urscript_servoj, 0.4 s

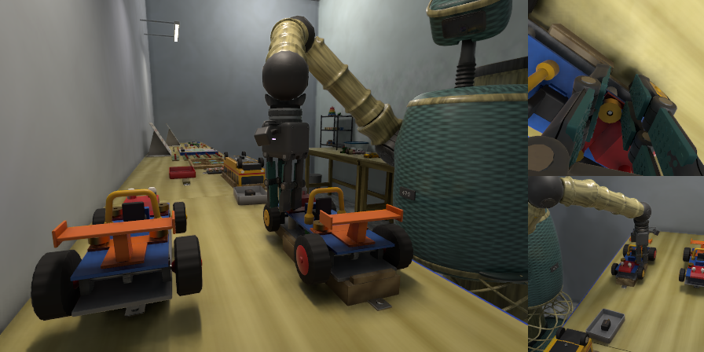R joints 135 7 59 104 -46 -63 47, 606 157 102, 0 0 -100, 44 -90 0, 23. Torso joints 401. Camera 758 681 246, -21 -96 -18, -98 21 0
servoj([2.3632, 0.1269, 1.0254, 1.8107, -0.8102, -1.1055, 0.8162])
rq_move(202)
set_torso([0.401])

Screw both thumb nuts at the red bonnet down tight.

servoj([2.3933, 0.1119, 0.9875, 1.8155, -0.7771, -1.0785, 0.9875])
rq_move(255)
set_torso([0.403])
